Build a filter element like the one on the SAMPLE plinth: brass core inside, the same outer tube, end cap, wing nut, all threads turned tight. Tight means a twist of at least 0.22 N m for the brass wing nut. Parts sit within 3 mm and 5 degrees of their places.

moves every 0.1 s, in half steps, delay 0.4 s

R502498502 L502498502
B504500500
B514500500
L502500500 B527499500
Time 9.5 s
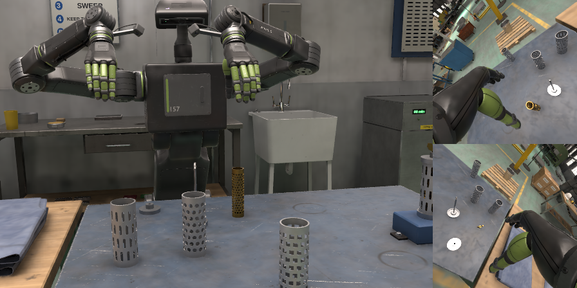C510 R429519532500600501521501402096t515488623i521606624m504606625r487607622l472604602e360506577 L511519526500600499478501598096t515512623i521394624m504394625r487393622l472396602e568496589

B538499500
B543499501
B544499501
B539499501
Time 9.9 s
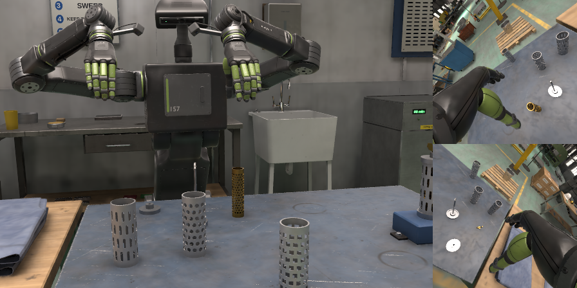C510 R430518530500600500521500402096t515488623i521606624m504606625r487607622l472604602e361506574 L511518524500600499478501598096t515512623i521394624m504394625r487393622l472396602e568496587

B529499500
B516499500
hold
hold
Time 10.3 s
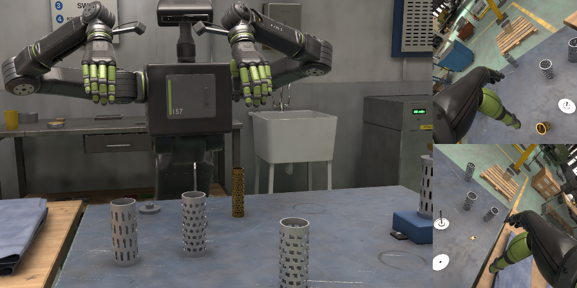C510 R434520509500600501521501402096t515488623i521606624m504606625r487607622l472604602e364506557 L516520503500600500478500598096t515512623i521394624m504394625r487393622l472396602e572496570

R502496506
hold
hold
hold
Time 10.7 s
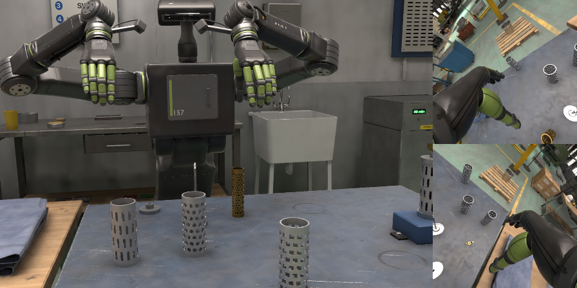C510 R435519505500600501521501402096t515488623i521606624m504606625r487607622l472604602e365506549 L516519499500600499478501598096t515512623i521394624m504394625r487393622l472396602e574496562

hold
hold
hold
hold
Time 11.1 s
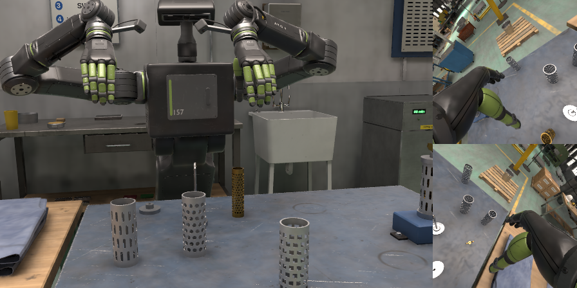C510 R435519505500600501521501402096t515488623i521606624m504606625r487607622l472604602e366506549 L517520499500600500478500598096t515512623i521394624m504394625r487393622l472396602e573496562

R514504505t500511501i500489501m500488500r500488500l500491504 L516498507
R530512508498500500500 L533496514
R553524517t500512501i500487500m500488500r500489500l500493503 L562492528
R573534525t500508500m500494500r500495500l501496502 L588490540
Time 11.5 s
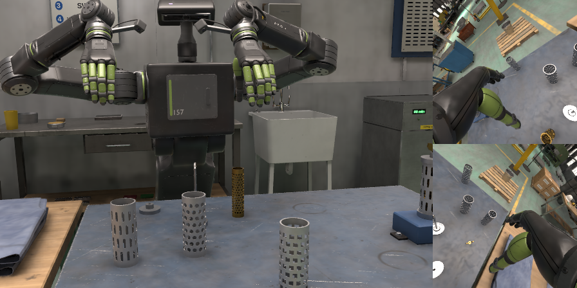C510 R435519505500600501521501402096t515488623i521606624m504606625r487607622l472604602e366506549 L516519499500600499478501598096t515512623i521394624m504394625r487393622l472396602e573496562

R590544530t500508501i500497501m500498500r500494500l501495503 L605488547
R598550532t500504500i500496500m500496500r500496500l501494503 L613488551502500500500
R602552532t500503500i500496500m500495500r500495500l500495502 L615486551e567510580
R602552532m500495500 L613486551
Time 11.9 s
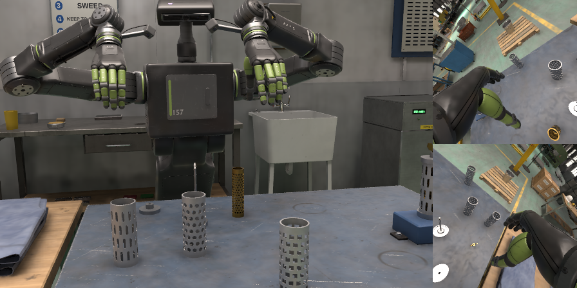C510 R442523507500600500521500402077t515500624i521592625m504593625r488594622l472596606e368506546 L525518503500600499478501598096t515512623i521394624m504394625r487393622l472396602e579497566

R600552532t500506500i500498500m500498500 L613484551
R600552534t501516499i500493500m500496500 L615486551
R600552532t500503500i500497500m500498500 L615486551
R600552532500498498500t500495500i500502500m500500499e604496476 L611486551
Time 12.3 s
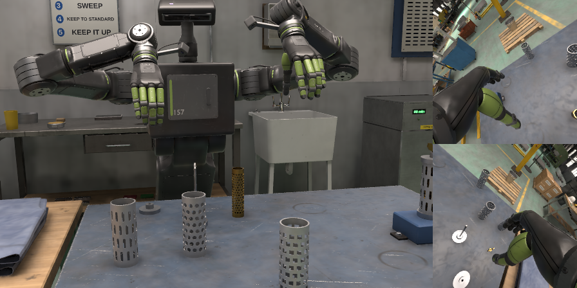C510 R464534513499600500521500402066t515506625i521587625m504588625r488588622l473589609e383506535 L550516513500600500478500598096t515512623i521394624m504394625r487393622l472396602e594500581

R598552532m500502500e599490484 L603486549
R594550532m500501500e605502491 L589488544
R588548530 L564490530500498500500
R575542525 L537494518
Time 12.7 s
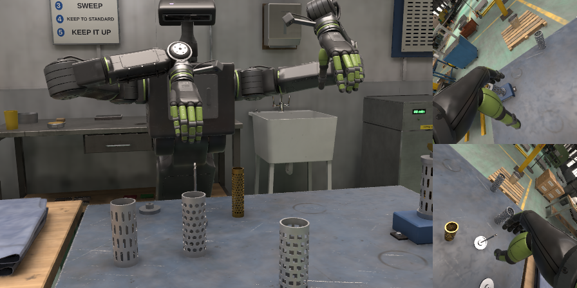C510 R486546519499600500521500402053t515515625i521582625m504585625r488587622l472589609e405508525 L575514524500600500478500598096t515512623i521394624m504394625r487393622l472396602e605505600

R551528517 L513494509
R531516512
R512506507 L496496502
hold
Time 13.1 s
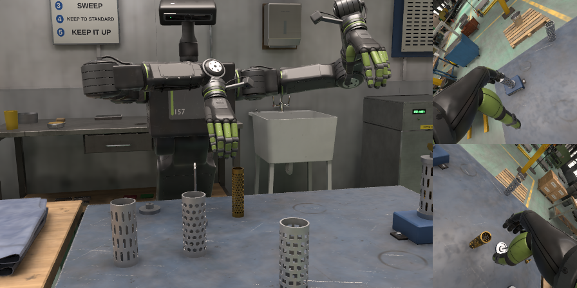C510 R507557525499600500522500402063t515508625i521586625m504586625r488587622l472589609e427508523 L593512531500600500477500597096t515512623i521394624m504394625r487393622l472396602e609507613

R498496502
hold
hold
hold
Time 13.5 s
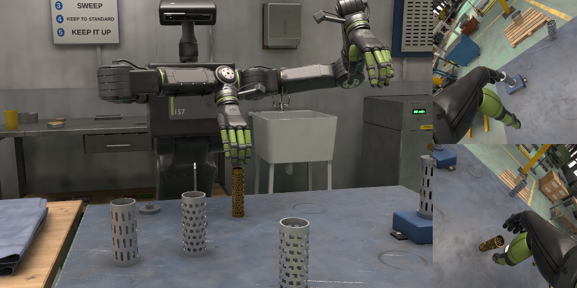C510 R513560527500600499522499402063t515508625i521586625m504586625r488587622l472589609e436511523 L594512532500600500477500597096t515512623i521394624m504394625r487393622l472396602e609508614

R496496502 L494496502
hold
hold
L496496502
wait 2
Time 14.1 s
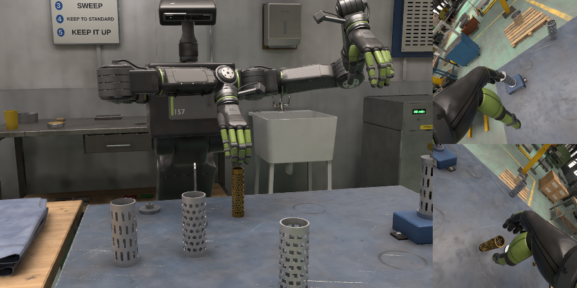C510 R513560527500600499522499402063t515508625i521586625m504586625r488587622l472589609e436511523 L594512532500600500477500597096t515512623i521394624m504394625r487393622l472396602e609508614

R496508500t500504500i500495500m500495500r500495500l500497500
R498520498
R498536498t500504500i500495500m500495500r500495500l500497500
R498546500t500504500i500495500m500495500r500495500l500497500
R498542500i500495500m500495500r500495500l500496500
R498528502t500504500i500495500m500495500r500495500
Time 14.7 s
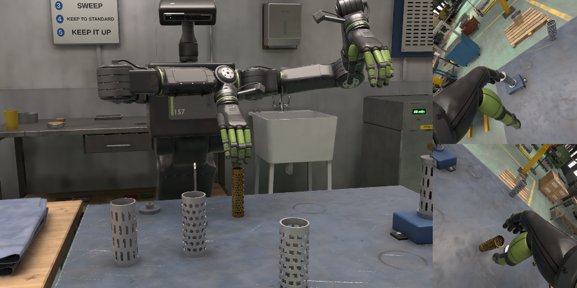C510 R513561527500600499522499402062t515508625i521585625m504585625r488586622l473588610e436511523 L594512532500600500477500597096t515512623i521394624m504394625r487393622l472396602e609508614

R498512502t500504500i500495500m500495500r500495500l500497500
Rt500504500i500495500m500495500r500495500l500497500
Rt500504500i500495500m500495500r500495500l500497500
Rt500505500i500495500m500495500r500495500l500497500
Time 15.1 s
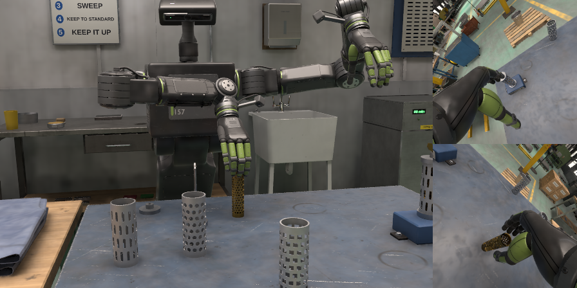C510 R513569526500600499522499402050t515513625i521578625m504578625r488579622l473583610e436516523 L593512532500600500477500597096t515512623i521394624m504394625r487393622l472396602e609508614

Rt500505500i500495500m500495500r500495500l500497500
Rt500505500i500494500m500495500r500495500l500497500
Rt499505500i500494500m500495500r500495500l500496500
Rt499505500i500494500m500495500r500495500l500496500
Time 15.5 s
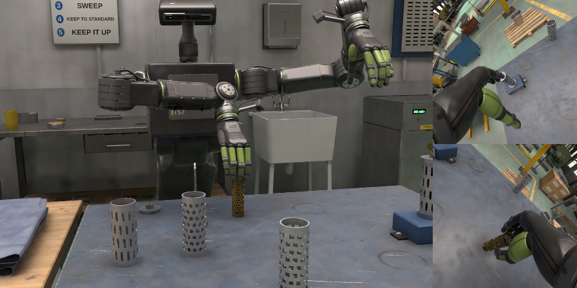C510 R513571526500600499522499402039t515518625i521572626m504572625r488573622l472579610e436517523 L593512532500600500477500597096t515512623i521394624m504394625r487393622l472396602e609508614

Rt500501500i500494500m500500499r500495500l500496500
Ri500496500r500495500l500496500
Rt501512497i500496498m500497499r500495500l500488500
Rt502523494i500492497m500494499
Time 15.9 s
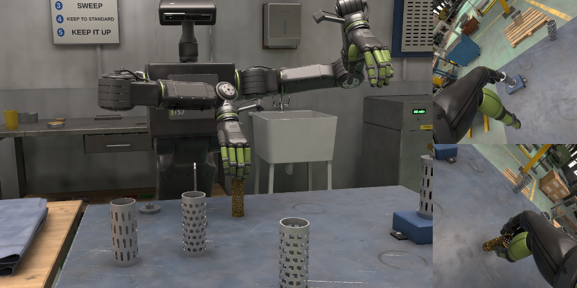C510 R513571526500600499522499402028t515523625i521565626m504567626r488567622l472575610e436516523 L593512532500600500477500597096t515512623i521394624m504394625r487393622l472396602e609508614

Rt501517495i500494497m500495499
R498486502t501515496i499492497m500494498
R496468502t501516496i499490497m500492497
R496440502t501517496
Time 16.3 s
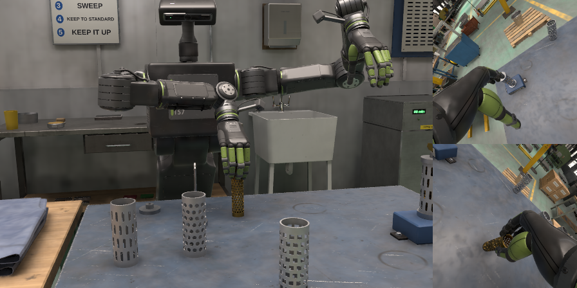C510 R513571526500600499522499402025t515524625i521562626m504566625r488560622l472568610e436516523 L593512532500600500477500597096t515512623i521394624m504394625r487393622l472396602e609508614

R496414502
R492396498t501520494i499489496m501491497
R482388493t501522493i499488496m501490497e481420511
R463390482t501524492i499487495m501489496e459422511
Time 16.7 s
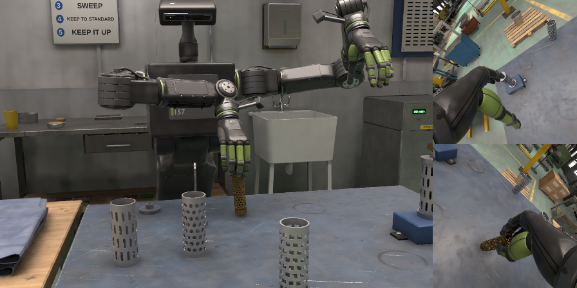C510 R513568526500600499522499402023t516527624i521563625m503567626r488558622l472560610e436515523 L594512532500600500477500597096t515512623i521394624m504394625r487393622l472396602e609508614

R442400472
R422420461 L496496502
R413436454
R415448455
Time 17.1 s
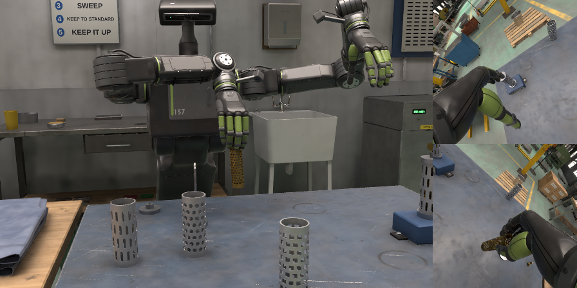C510 R511548526500600499522499402022t516527624i521562625m503567626r488558622l472560610e434502524 L594512532500600500477500597096t515512623i521394624m504394625r487393622l472396602e609508614

R424460461
R449488475500500502500
R477510489
R492512498
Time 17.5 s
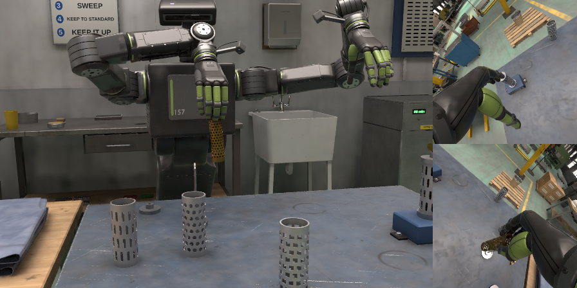C510 R497530518500600500522499402021t515528624i521561625m503567626r488558622l472560610e417494526 L593511532500600500477500597096t515512623i521394624m504394625r487393622l472396602e609508613

hold
hold
Rt501523492i499488496m502488495
R496500502
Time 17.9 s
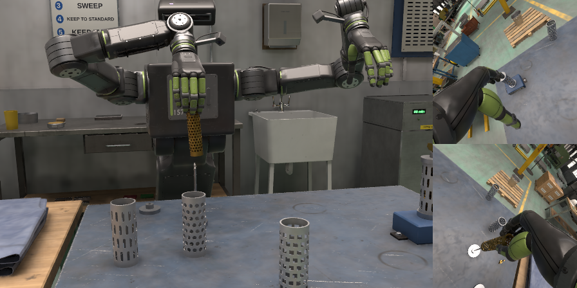C510 R485527512500600500522500402021t515528624i521561625m503567626r488558622l472560610e406494528 L593511532500600500477500597096t515512623i521394624m504394625r487393622l472396602e609508614

R496510498
R494526496
R494554496
R496578500
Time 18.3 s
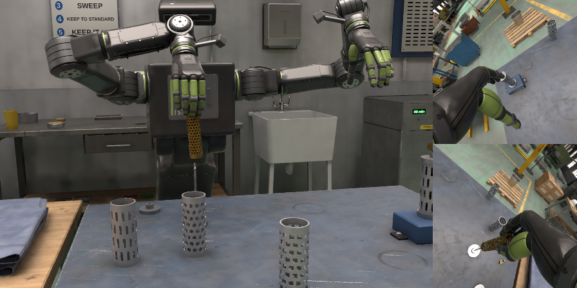C510 R485528512500600500522500402021t515528624i521561625m503567626r488558622l472560610e405495528 L594512532500600500477500597096t515512623i521394624m504394625r487393622l472396602e609508614

R498594502
R498598502
R498596502
R498586502
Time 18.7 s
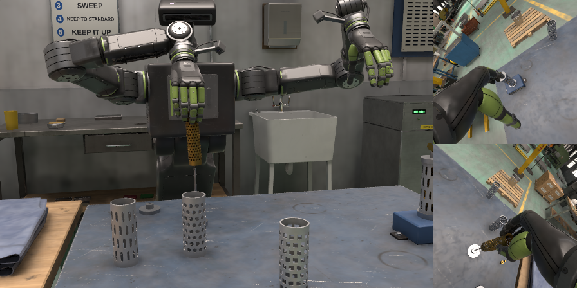C510 R485534511500600500522500402021t515528624i521561625m504567626r488558622l472560610e404498527 L594512532500600500477500597096t515512623i521394624m504394625r487393622l472396602e609508614

R498564502
R498540502500500498500
R496518502
hold
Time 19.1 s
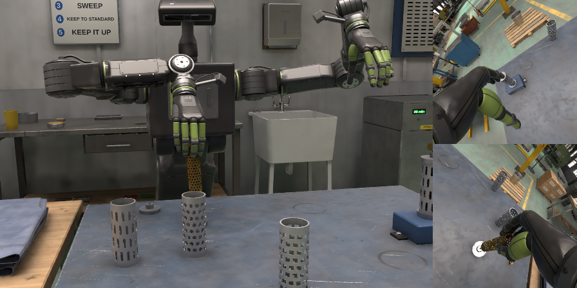C510 R485555510499600500522500402021t515528624i521561625m504567626r488558622l472560610e403509525 L593512532500600500477500597096t515512623i521394624m504394625r487393622l472396602e609508614

Rm500487494
hold
hold
R496500500
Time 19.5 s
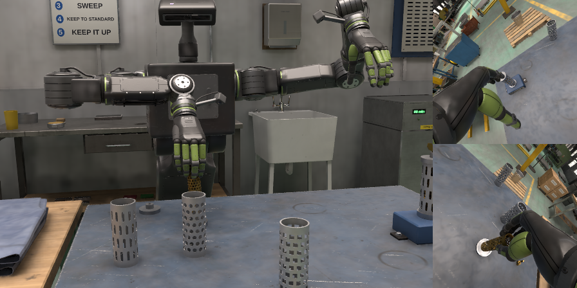C510 R485566510500600500522500402021t515528624i521561625m504567626r488558622l472560610e403515525 L594512532500600500477500597096t515512623i521394624m504394625r487393622l472396602e609508614

R496504498
R496508500
R496508500
R496508502
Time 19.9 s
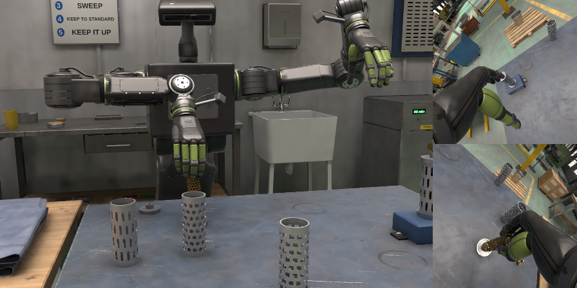C510 R485566511500600500522500402021t515528624i521561625m503566625r488558622l472560610e403515525 L594512532500600500477500597096t515512623i521394624m504394625r487393622l472396602e609508614

R498508502
R498508502
R498498502
hold
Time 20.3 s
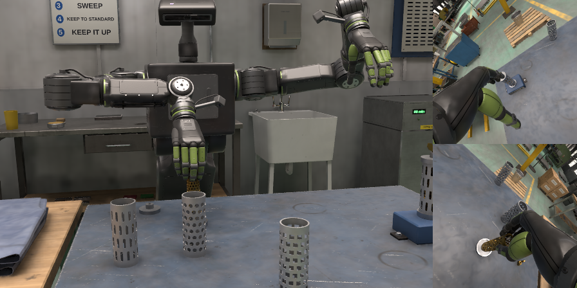C510 R484567510500600500522500402021t515528624i521561625m503566625r488558622l472560610e403516525 L594512532500600500477500597096t515512623i521394624m504394625r487393622l472396602e609508614

hold
R498498502
hold
hold
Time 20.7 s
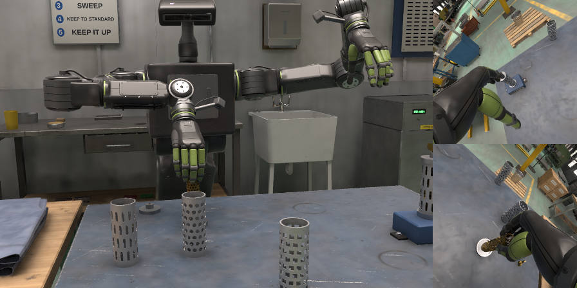C510 R484568510500600500522500402021t515528624i521561625m503566625r488558622l472560610e403516525 L593511532500600500477500597096t515512623i521394624m504394625r487393622l472396602e609508614

Rt500523493i499489496m502486494
R502496504
R504496504
R502500502
R498506502
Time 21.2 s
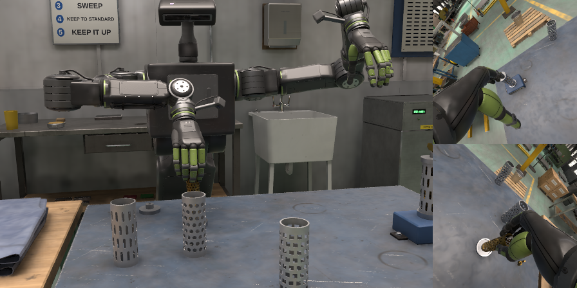C510 R484568510500600500522500402021t515528624i521561625m503566625r488558622l472560610e403516525 L594512532500600500477500597096t515512623i521394624m504394625r487393622l472396602e609508614

R496510502
R496510502
R498508502
R498506502
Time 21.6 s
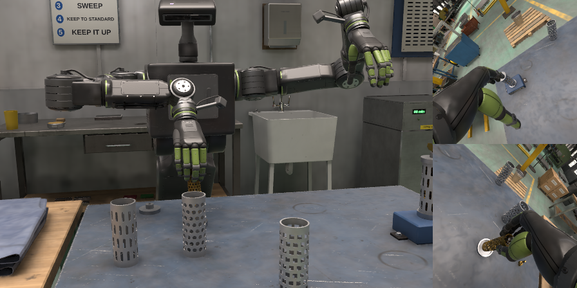C510 R485568510500600500522500402022t514527624i521561625m504566625r488558622l472560610e404516525 L594512532500600500477500597096t515512623i521394624m504394625r487393622l472396602e609508614

R498496502
hold
Rt503524492i499490497
hold
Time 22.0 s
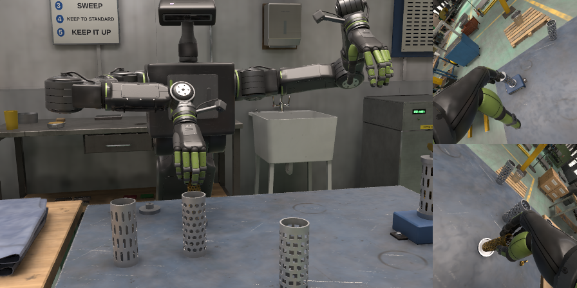C510 R485570510500600500522500402022t514527624i521561625m504566625r488558622l472560610e403517525 L593512532500600500477500597096t515512623i521394624m504394625r487393622l472396602e609508614

hold
R498498502
Rt500513496i500494498m500492497
Rt500501500i500499500m500499500
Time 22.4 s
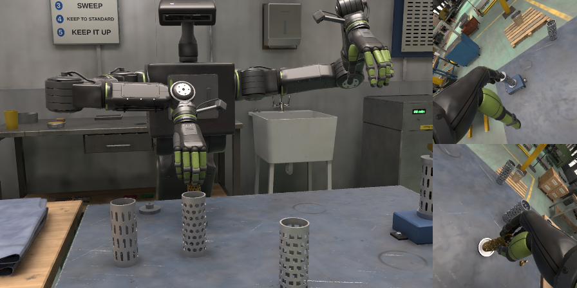C510 R485570510500600500522500402022t514527624i521561625m504566625r488558622l472560610e403517525 L594512532500600500477500597096t515512623i521394624m504394625r487393622l472396602e609508614

Rt500498500i500502500m500502500r500502500l500502500
Rt500497500i500504500m500504500r500505500l500505500
Rt500492500i500512500m500509500r500514500l500512500
Rt500481500i500525500m500520500r500526500l500523500
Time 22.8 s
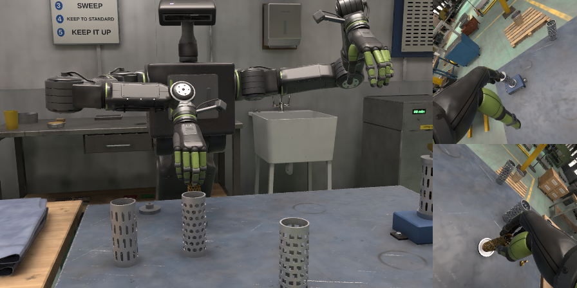C510 R485570510500600500522500402022t515527624i521561625m504566625r488558622l472560610e403517525 L594512532500600500477500597096t515512623i521394624m504394625r487393622l472396602e609508614

Rt500475500i500529500m500523501r500526501l500526498
Rm500518500l499522497
Rr500513499l501512497
Rt500498500r500507499
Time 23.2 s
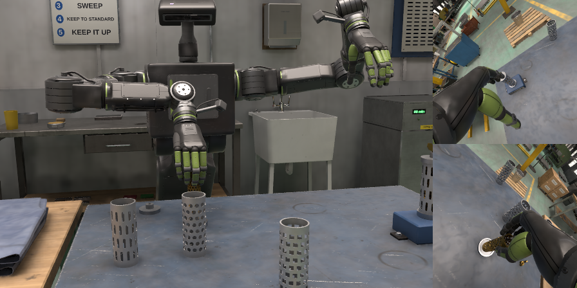C510 R485570510500600500522500402031t515522624i521566625m504571625r488564622l472566610e403517525 L594512532500600500477500597096t515512623i521394624m504394625r487393622l472396602e609508614

Rl501502499
hold
R498492502
R498478502
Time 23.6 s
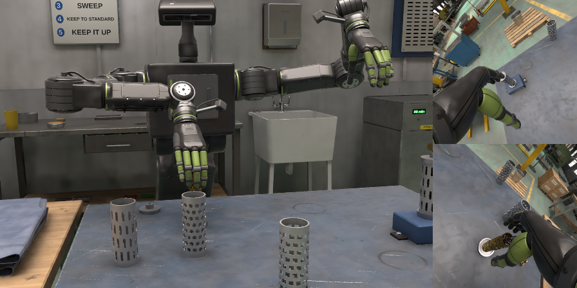C510 R485570510500600500522500402081t515498625i521595625m504594626r488591623l471595607e404517525 L594512532500600500477500597096t515512623i521394624m504394625r487393622l472396602e609508614

R498454502
R496424502
R489406491
R474410468
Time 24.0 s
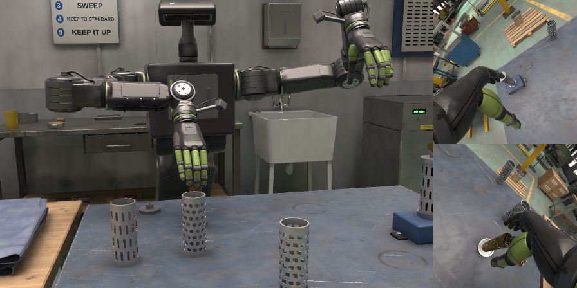C510 R485569510500600500522500402082t515499625i521595625m504595625r488595622l473595607e404517525 L594512532500600500477500597096t515512623i521394624m504394625r487393622l472396602e609508614

R458438441
R443484416
R432516402
R428528397
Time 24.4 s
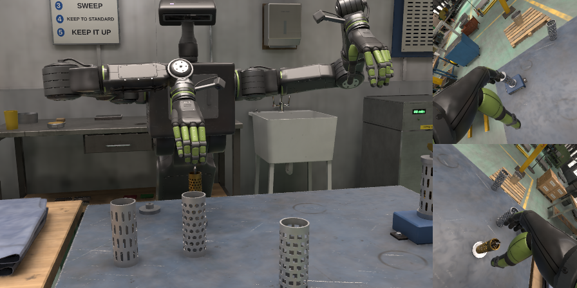C510 R484553509500600500522500402082t515499625i521595625m504595625r488595622l473595607e403510526 L594512532500600500477500597096t515512623i521394624m504394625r487393622l472396602e609508614

R430528399
R432528402
R434528404
R437526410
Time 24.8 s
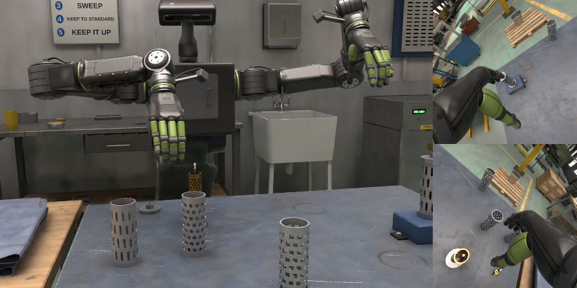C510 R472551490500600500522500402082t515499625i521595625m504595625r488595622l473595607e392509529 L593512532500600500477500597096t515512623i521394624m504394625r487393622l472396602e609508614

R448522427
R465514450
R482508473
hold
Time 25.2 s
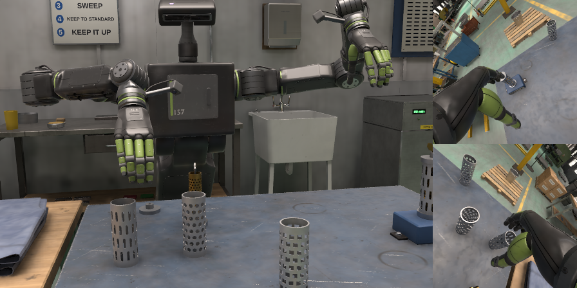C510 R457557469500600501522501402082t515499625i521595625m504595625r488595622l473595607e386514532 L593512532500600500477500597096t515512623i521394624m504394625r487393622l472396602e609508614

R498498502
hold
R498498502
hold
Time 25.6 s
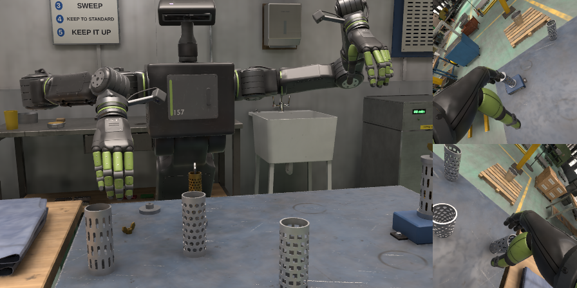C510 R451560459500600500522500402082t515499625i521595625m504595625r488595622l473595607e386516532 L593512532500600500477500597096t515512623i521394624m504394625r487393622l472396602e609508614

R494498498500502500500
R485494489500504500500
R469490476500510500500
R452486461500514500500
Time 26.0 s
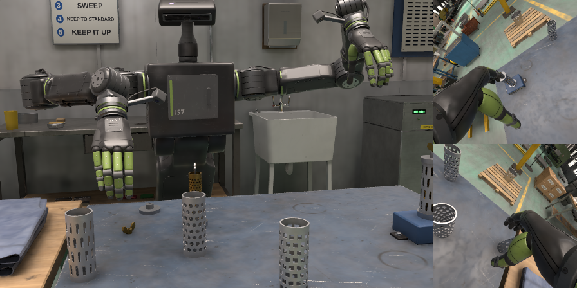C510 R451560459500600500522500402082t515499625i521595625m504595625r488595622l473595607e386516532 L593511532500600500477500597096t515512623i521394624m504394625r487393622l472396602e609508614

R441486452500518500500
R439488450498518500500
R452500463498514500500
R473512480500508500500
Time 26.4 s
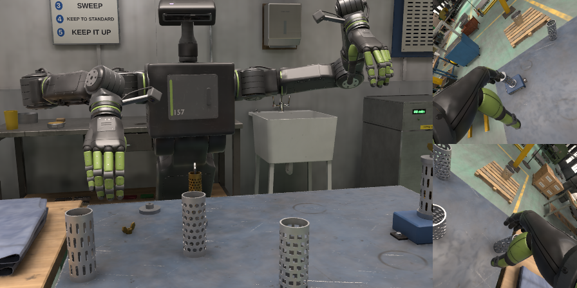C510 R446559455500600500517500401082t515499625i521595625m504595625r488595622l473595607e386516532 L593512532500600500477500597096t515512623i521394624m504394625r487393622l472396602e609508614

R490514495500504500500
R498506500
hold
hold
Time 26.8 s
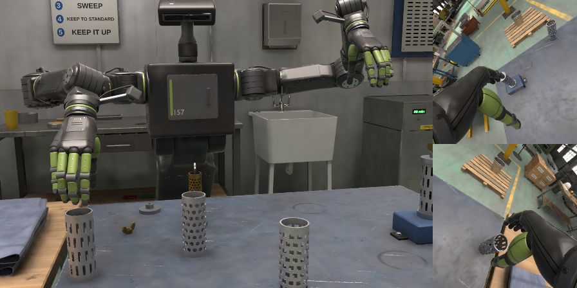C510 R435558446500600500506500400082t515499625i521595625m504595625r488595622l473595607e387515531 L593512532500600500477500597096t515512623i521394624m504394625r487393622l472396602e609508614

R498500502t500499500i500498500m500499500l500498501
R492506500t500503500i500495500m500495500r500496500l500495502
R488518495i500495500
R488536495i500494500m500495500r500496500l500495501
R494548500t500503500i500494500m500495500r500496500l500495501
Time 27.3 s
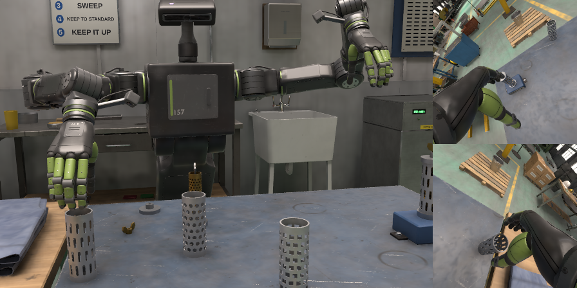C510 R435560446500600500505500400082t515499625i521595625m504595625r488595622l473595607e387516531 L593511532500600500477500597096t515512623i521394624m504394625r487393622l472396602e609508614

R496542502i500494500m500495500r500496500l500495500
R498530502t500503500i500495500m500495500r500496500l500495500
R498514502t500503500i500495500m500495500r500495500
Ri500495500m500495500r500495500l500496500
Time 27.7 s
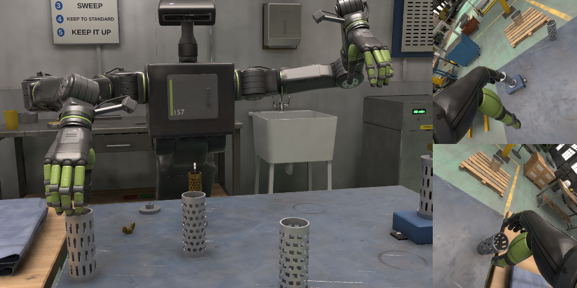C510 R433564445500600500505500400074t515501625i521590625m504590625r488592622l473589609e387518531 L593511532500600500477500597096t515512623i521394624m504394625r487393622l472396602e609508614

Rt500503500i500495500m500495500r500495500l500496500
Ri500495500m500495500r500495500l500496500
Rt500503500i500495500m500495500r500495500l500496500
Rt500503500i500495500m500495500r500495500l500496500
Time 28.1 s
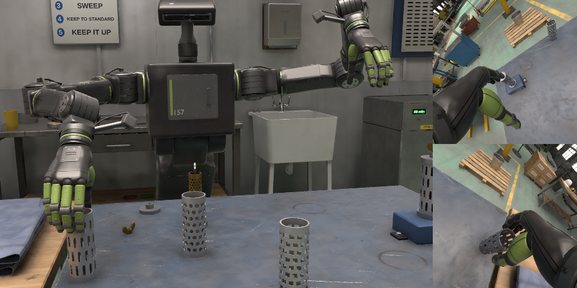C510 R433572444500600500505500400064t515505625i521583625m504584625r488586622l473583609e387521531 L593512532500600500477500597096t515512623i521394624m504394625r487393622l472396602e609508614

Rt500504500i500495500m500495500r500495500l500496500
Rt500504500i500495500m500495500r500495500l500496500
Rt500504500i500495500m500495500r500495500l500496500
Rt500505500i500495500m500498500r500495500l500495500
